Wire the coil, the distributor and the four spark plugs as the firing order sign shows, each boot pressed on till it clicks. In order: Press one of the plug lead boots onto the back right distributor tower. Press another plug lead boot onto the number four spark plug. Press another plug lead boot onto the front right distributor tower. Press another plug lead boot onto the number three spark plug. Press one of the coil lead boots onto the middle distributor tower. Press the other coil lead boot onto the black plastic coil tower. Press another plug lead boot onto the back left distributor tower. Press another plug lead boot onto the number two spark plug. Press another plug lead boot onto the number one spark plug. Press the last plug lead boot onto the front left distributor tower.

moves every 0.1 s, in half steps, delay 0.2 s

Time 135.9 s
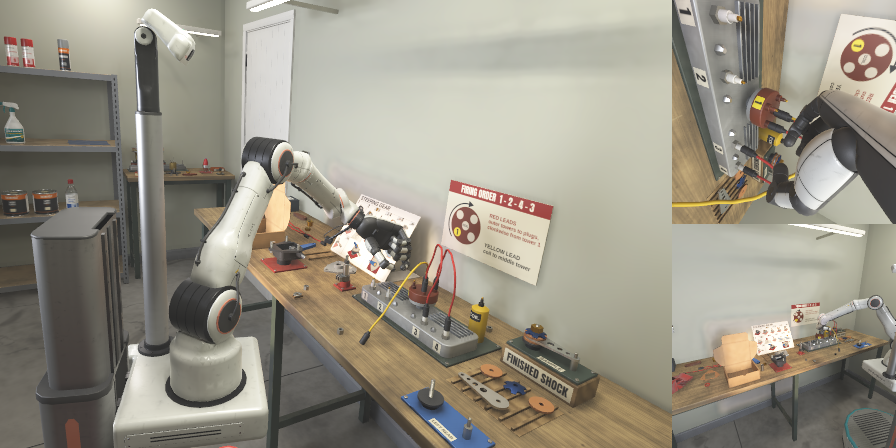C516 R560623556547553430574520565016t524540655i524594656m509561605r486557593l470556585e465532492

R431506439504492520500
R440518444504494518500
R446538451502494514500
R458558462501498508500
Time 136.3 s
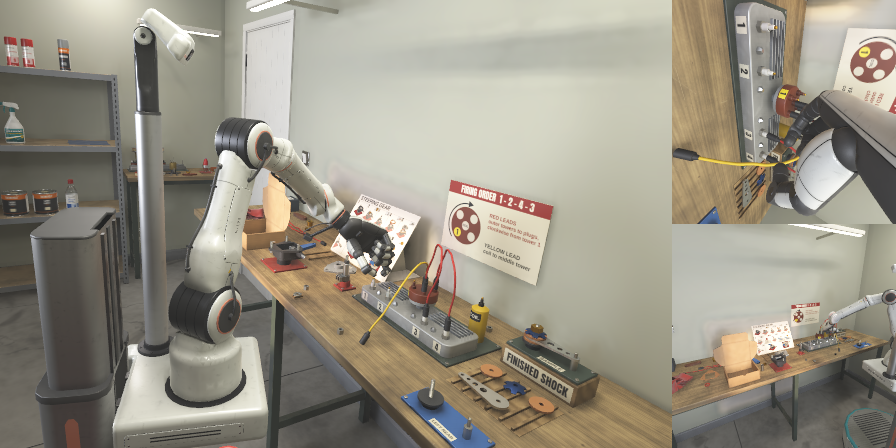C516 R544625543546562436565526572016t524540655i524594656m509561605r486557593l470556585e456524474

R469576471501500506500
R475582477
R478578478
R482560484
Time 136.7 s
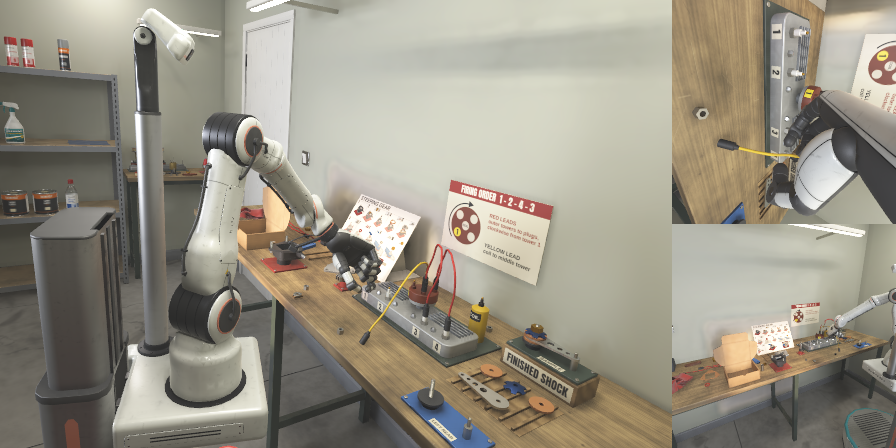C516 R535639536544565438561529574016t524540655i524594656m509561605r486557593l470556585e455524474

R487540487
R491522493
hold
R500500498
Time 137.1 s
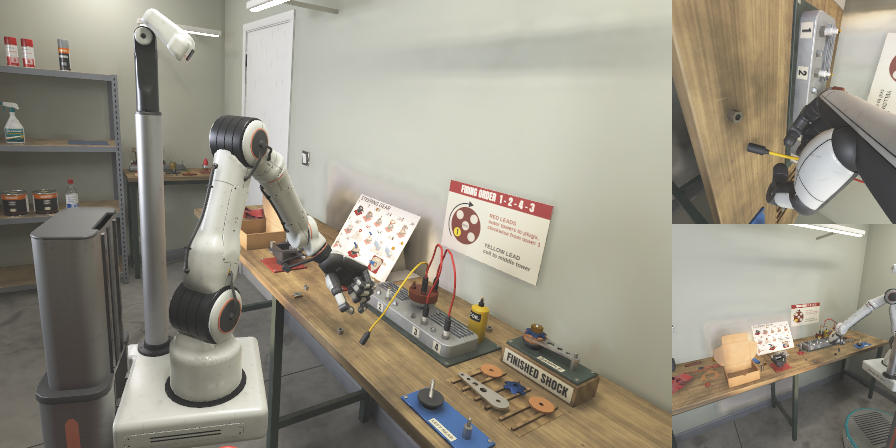C516 R532651533544565438562529573016t524540655i524594656m509561605r486557593l470556585e456525478

hold
hold
R510512497498502500500
R519530494494506503500
R531550491490510505500
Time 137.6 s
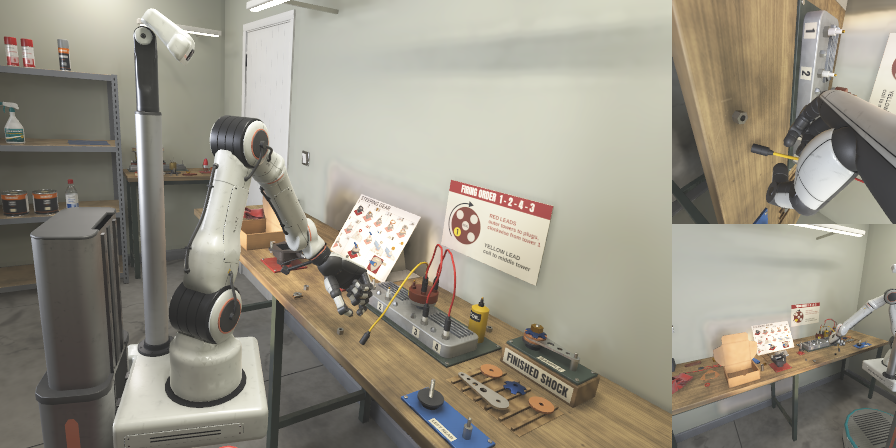C516 R532652533543565438562529573016t524540655i524594656m509561605r486557593l470556585e457526479

R537560488490512505500
R532552482494510503500
R524534479498504500500
R514518482500500500500
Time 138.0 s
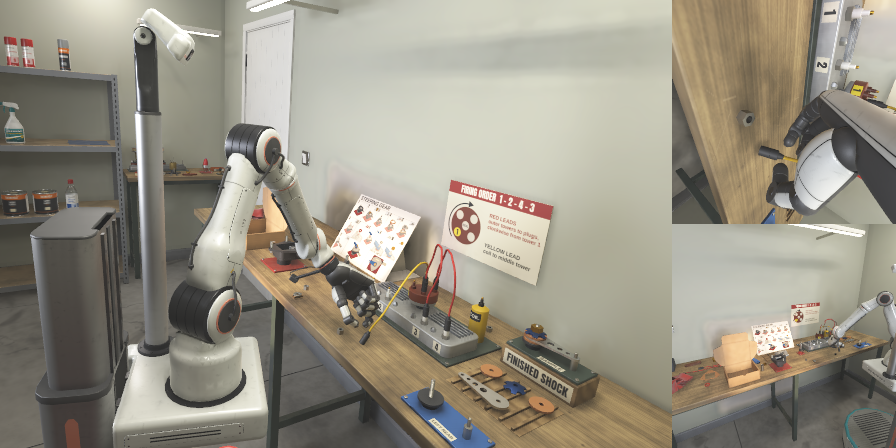C516 R538663531536562430566536566016t524540655i524594656m509561605r486557593l470556585e465532490

R508508485
hold
hold
hold
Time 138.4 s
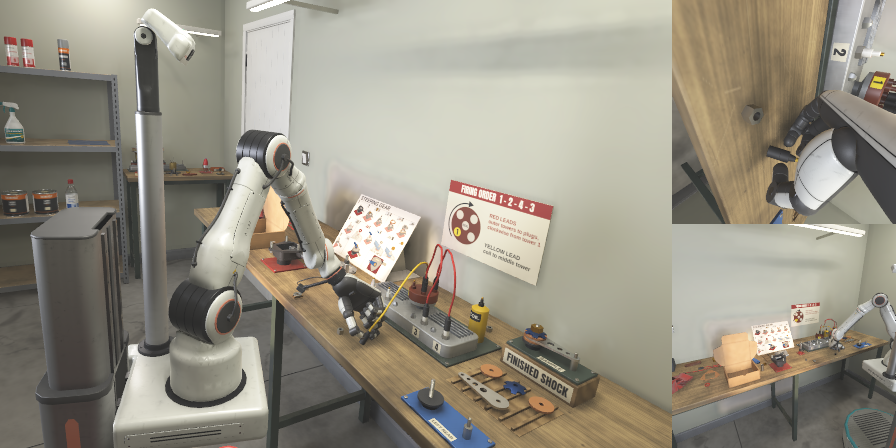C516 R541667528535561429566537565016t524540655i524594656m509561605r486557593l470556585e467533491

Rt500505500i500495500
hold
Ri500495500
Rt500502500i500495500
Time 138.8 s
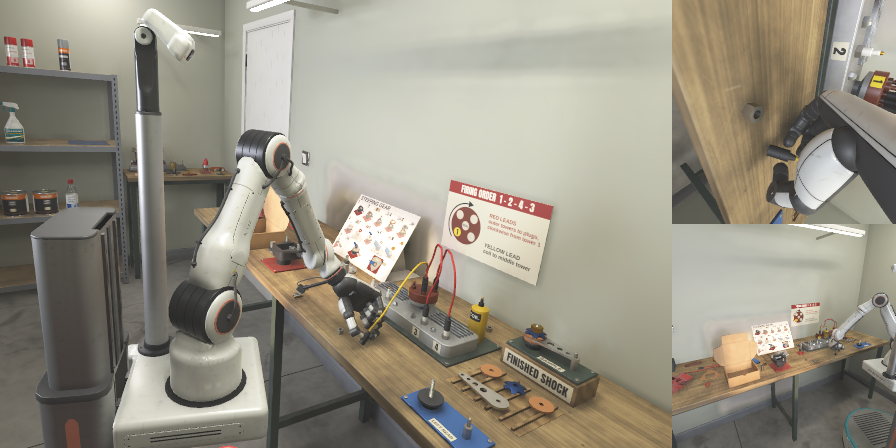C516 R541667528535561429566537565011t524543655i525590656m509561605r486557593l470556585e467533491

Ri500495500
R500500498t500502500i501495500m500501500
Rt500503500i501495500
Rt500504500i501495500
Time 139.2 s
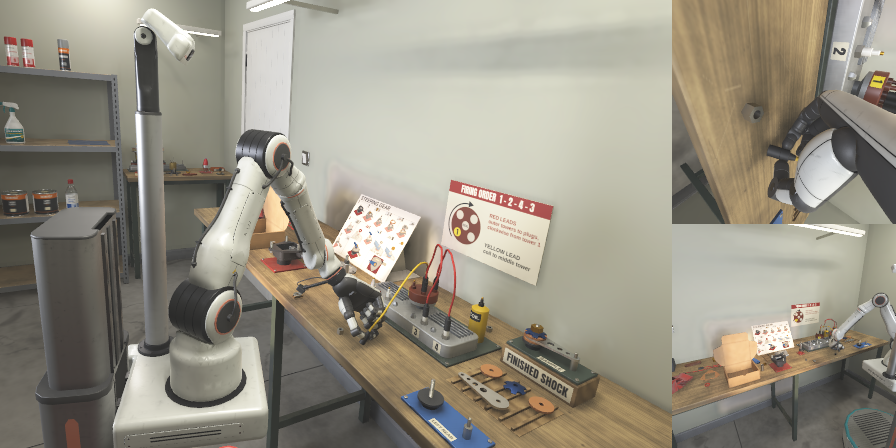C516 R541667528535561429566537565006t524546655i525585657m509561605r486557593l470556585e467533491

Rt500499500i500499500
Rt501505497i501494496m500500498r500500498l500500499
Rt502512494i502488493m500499495r500500496l500500496
Rt502518491i503483490r500500496l501500496
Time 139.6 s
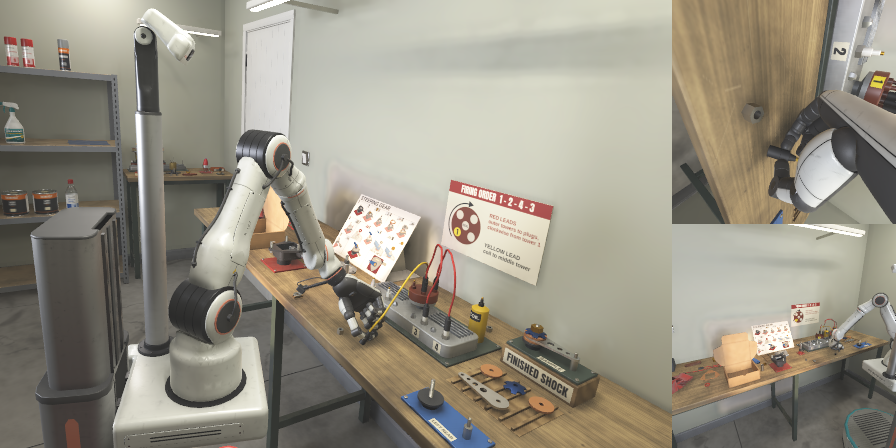C516 R541667528535561429566537565004t524547655i526583657m509562605r486557593l470556584e467533491

Ri503485492m500500495r500500496l501501496
Rt502517493i503484492m500500495r500500496l501501496
Rr500501496
Rm500500496r500501496l500501497
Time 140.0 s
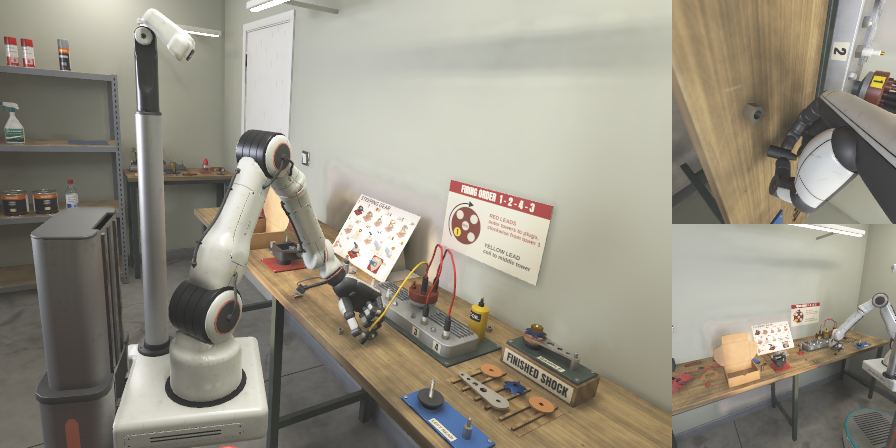C516 R541667528535561429566537565001t524549653i526581656m509562598r486557588l470556579e467533491

Ri503483491m500500496r500501496l500501497
R500494498
R500484498m500501496r499501497l500501497
R502472498500500498500
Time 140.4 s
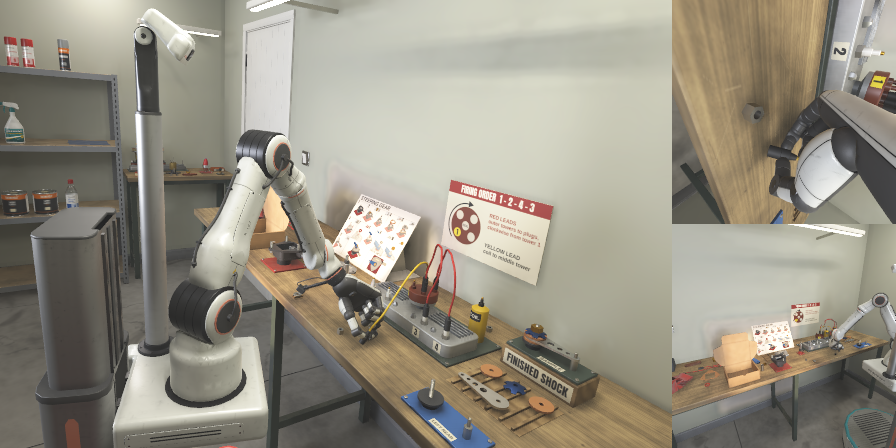C516 R541666528535561429566537565001t524549653i526581656m509562593r486558583l470558575e467533491

R504458500501498494500m500501497r499502498l500501498
R508446503501494488500m500502498r500502498
R515438504502492482500
R519436506504490477500r500502499l500501499
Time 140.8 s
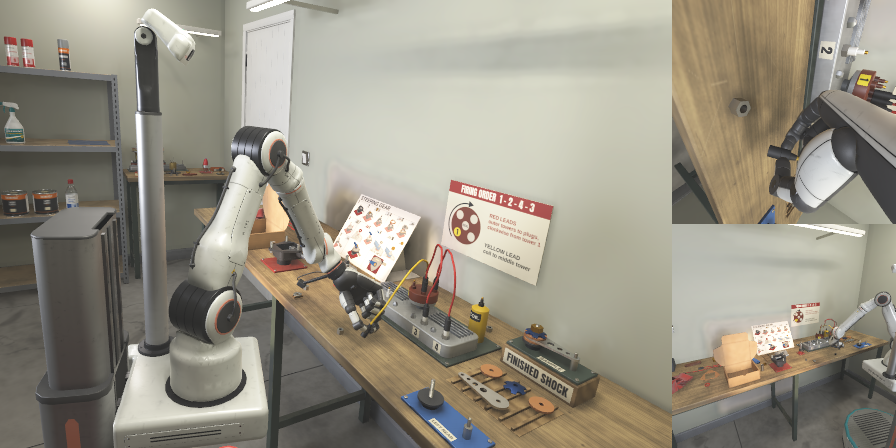C516 R543658528540560431567533567002t524549653i526581656m509563589r486559580l469559573e464530486

R521436506503486472500
R523438506505486469500
R523440506507486469500
R525438507509484469500
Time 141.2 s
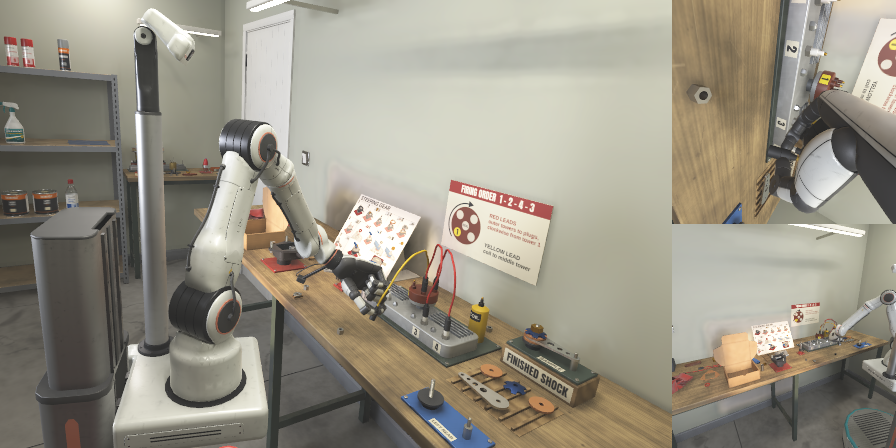C516 R548644530557553437565518574002t524549653i526581656m509564589r486561580l469560572e459526480

R525436507509484469500
R525436505511486471500
R527434507513484470500
R527434507513484470500
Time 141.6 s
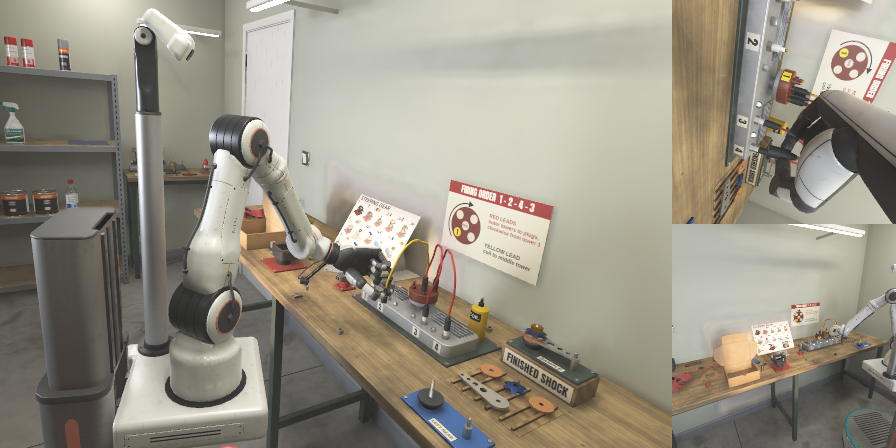C516 R555630533574542448558498581002t524549653i526581656m509564589r486561580l469560572e456524474

R527434505513484472500
R527432505515484472500
R529432505515482474500
R529432505515482474500
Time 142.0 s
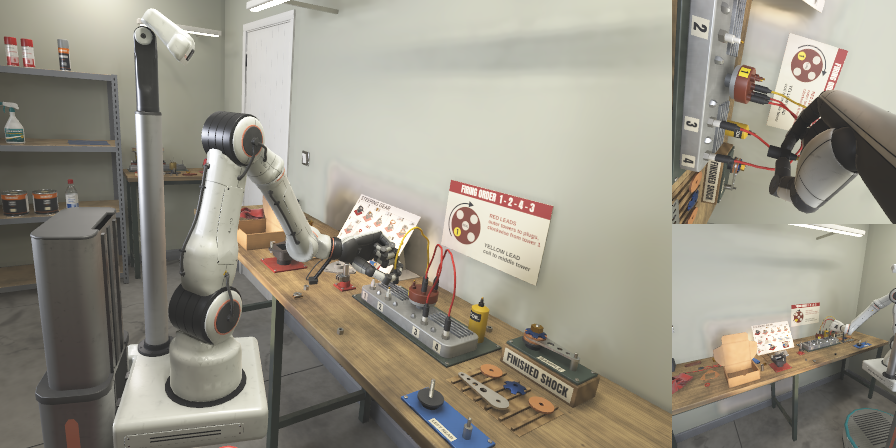C516 R561615536587530462546478586002t524549653i526581656m509564589r486561580l469560572e454523468

R529434505516482476500
R529434505516482476500
R529432505516482476500
R531436505516480478500
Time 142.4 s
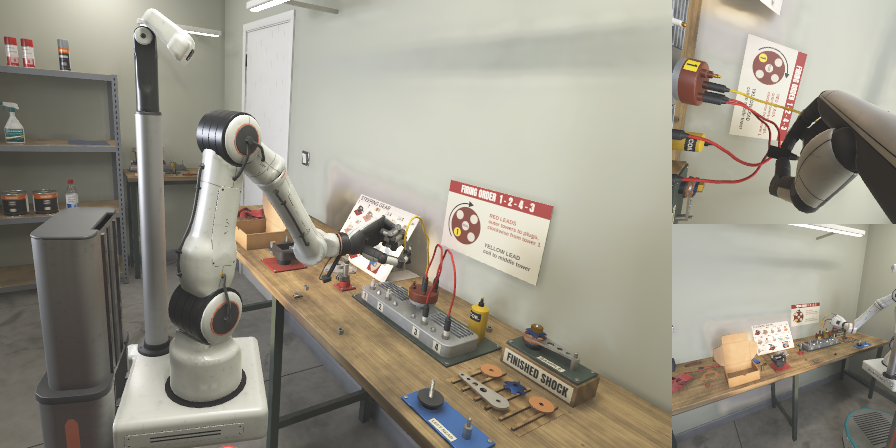C516 R568599538596517477528462588002t524549653i526581656m509564589r486561580l469560572e454522464

R535438504516480480500
R545448503512480481500
R557464502510478483500
R570480500509478487500t503518493i504482491
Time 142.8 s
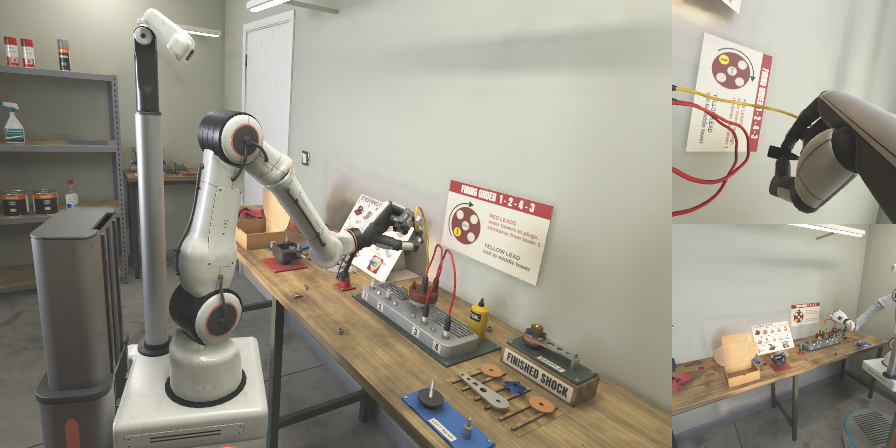C516 R576586541600505493508450586002t524549653i526581656m509564589r486561580l469560572e456522463

R582490499507476489500
R588498497503474490500
R592502494503472490500
R592500496501470490500
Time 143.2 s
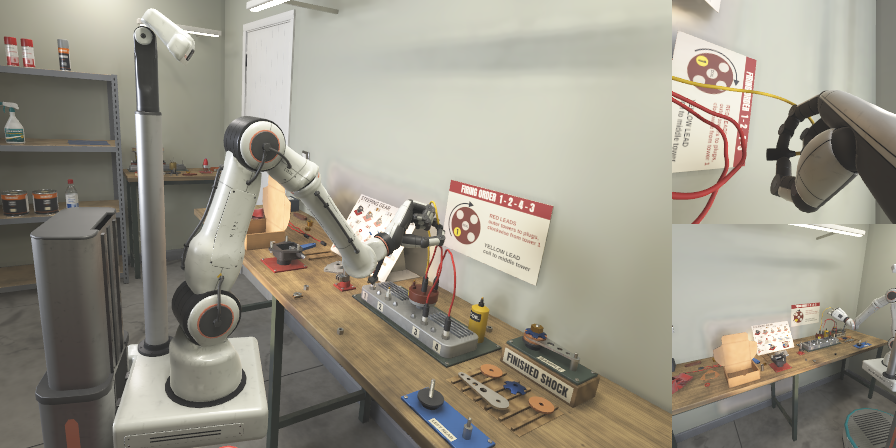C516 R594583542599496511489446583000t522551653i535580657m509564589r486561580l469560572e470526467

R590500496499468490500
R584500495497468490500
R580500495495468488500
R576498496493468487500
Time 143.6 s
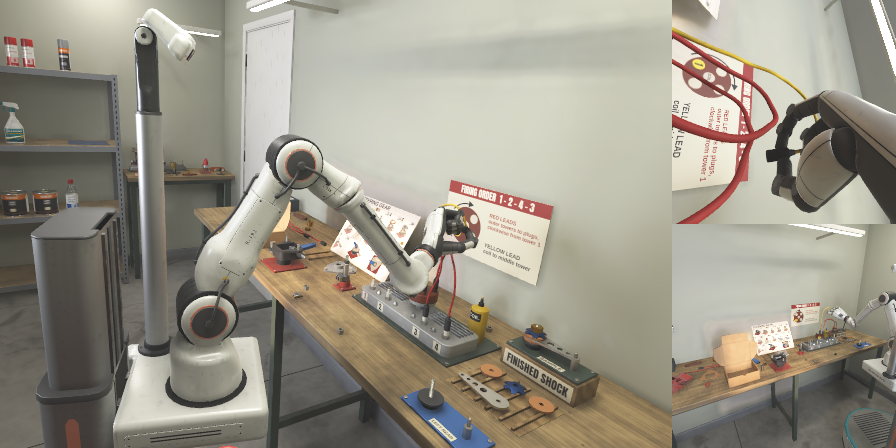C516 R613583543594489534466448578000t522551654i536580657m509564589r486561580l469560572e490535468

R574498496489470487500
R566496497489472487500
R558496498489476487500
R544498497491482489500
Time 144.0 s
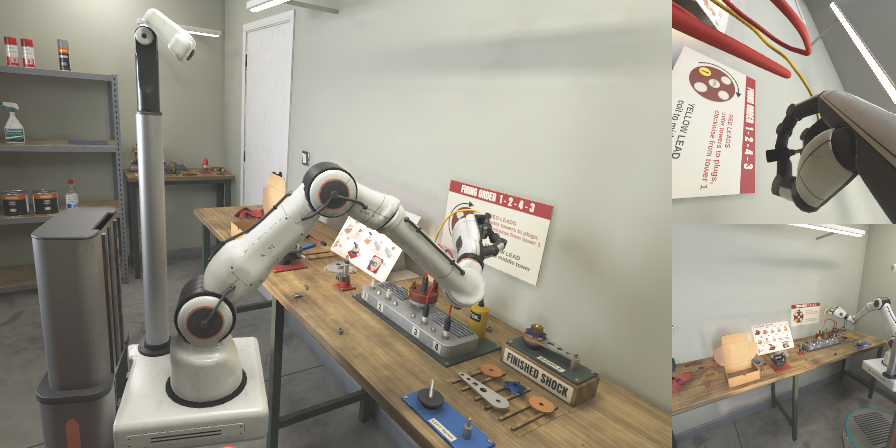C516 R629582544582485555444458571000t522551654i536580657m509564589r486561580l469560572e508548465

R528496499493488491500
R514496498497494494500
hold
hold
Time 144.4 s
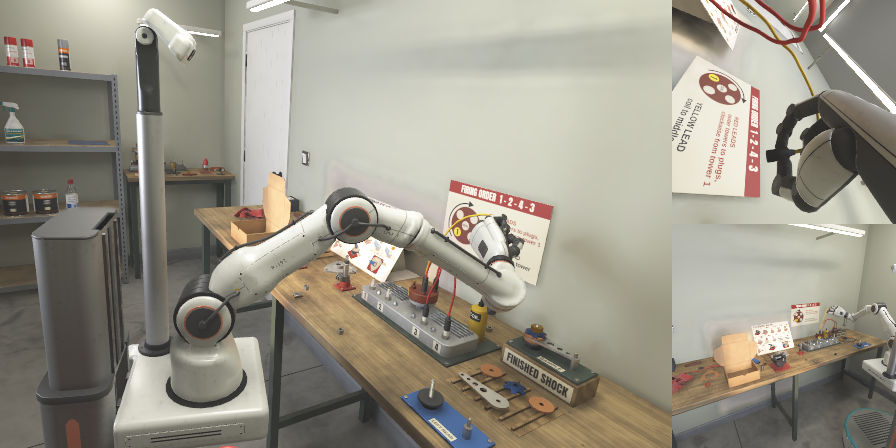C516 R636582544574483565434466567000t522551654i536580657m509564589r486561580l469560572e516558464

hold
hold
hold
R496498500
hold
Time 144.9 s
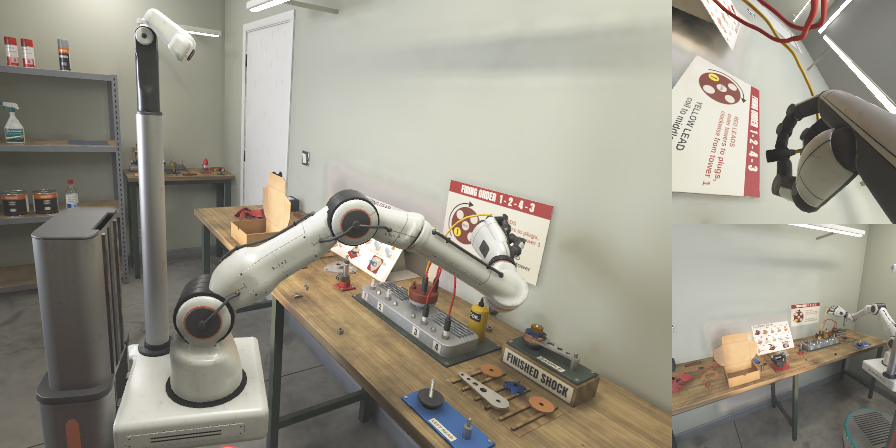C516 R636582544575483564434466567000t522551654i536580657m509564589r486561580l469560572e516558464

hold
hold
R498504496496498500500
R497512492492494501500
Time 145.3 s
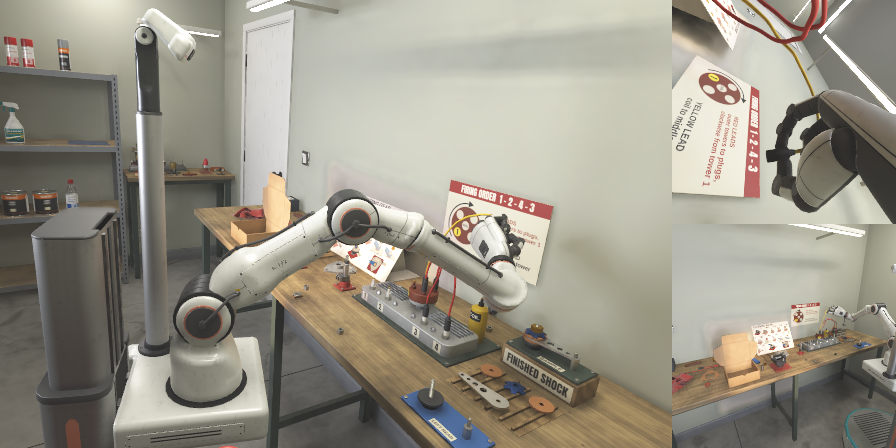C516 R635582544575483564434466567000t522551654i536580657m509564589r486561580l469560572e516558464

R495522488488490503500
R493534487484486504500
R492542483478482504500
R492548481474482505500
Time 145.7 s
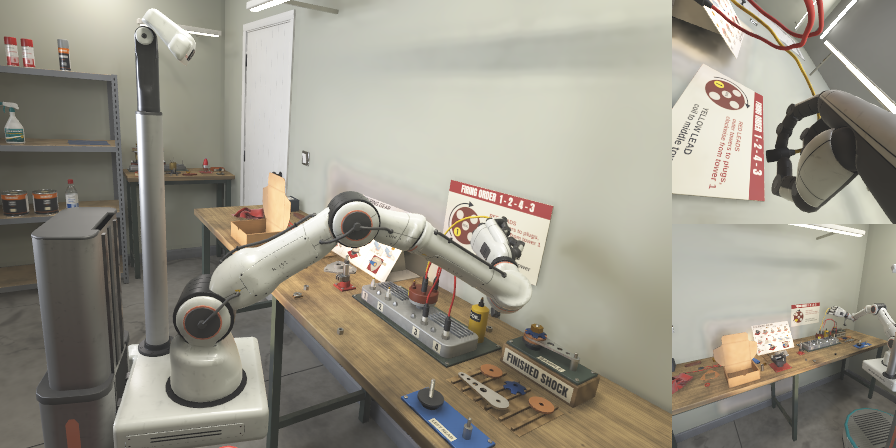C516 R635587543571489569431469566000t522551654i536580657m509564589r486561580l469560572e518560462

R490548481472482505500
R490548483470482505500
R492548485470484505500
R492548485470484505500
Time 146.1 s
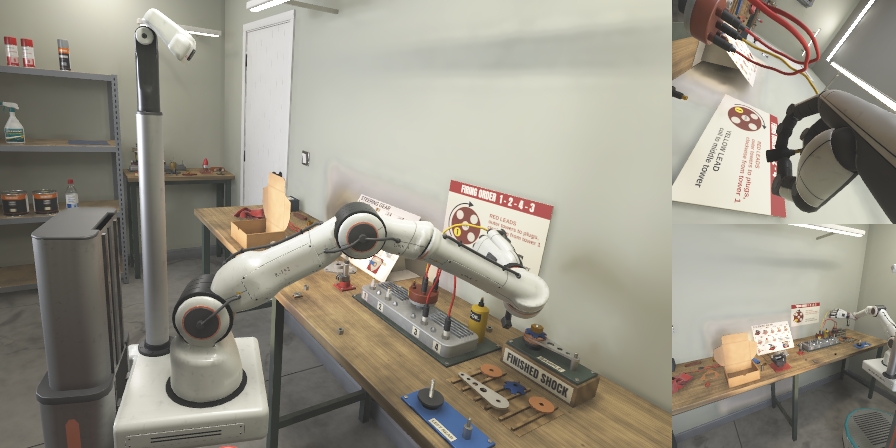C516 R632598540561505579423479561000t522551654i536580657m509564589r486561580l469560572e522566459

R490544485470486503500
R490542485468488503500
R491542487468490503500
R491542491470492503500
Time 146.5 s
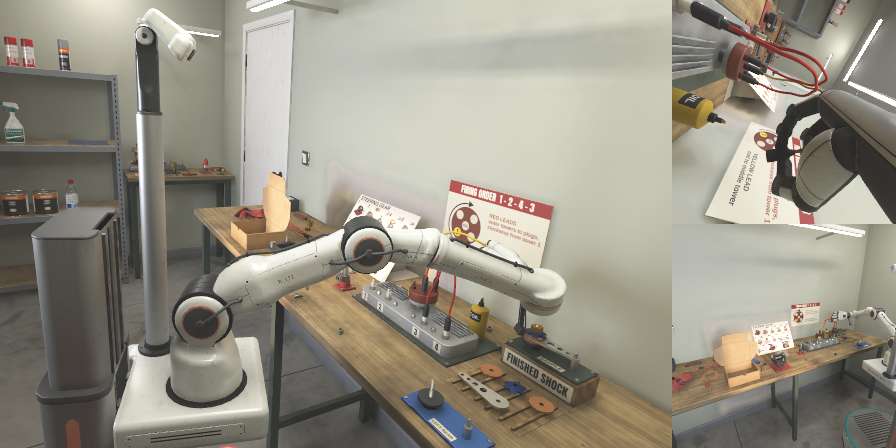C516 R630610537551525582417489555000t522551654i536580657m509564589r486561580l469560572e526572459

R490536505474492503500
R490530521480494502500
R490524539486496502500
R489518549
